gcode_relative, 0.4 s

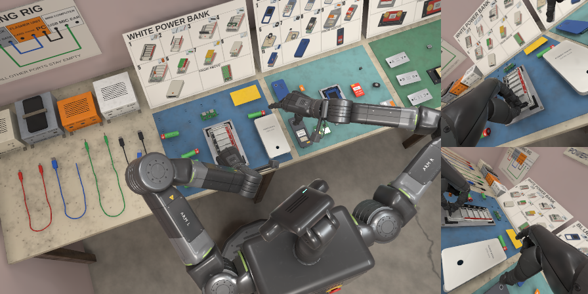R 485 -161 100, 20 17 -97, 74 62 26, 60, tips 15 -4 125, 15 98 126, 6 44 74, -10 40 66, -21 39 60. L 402 51 37, 9 -1 -100, -99 -10 -9, 0, tips 15 -40 124, 23 -51 126, 6 -53 125, -10 -43 57, -21 -40 52. Base. Camera 55 209 1279, 32 -10 -94, -34 -94 -1

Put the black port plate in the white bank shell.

T1 G91 G1 X0.0 Y0.0 Z0.0 A0.0 B0.0 C0.0 S60.3
T2 G91 G1 X0.1 Y0.3 Z-2.4 A0.0 B0.0 C0.0 S0.3
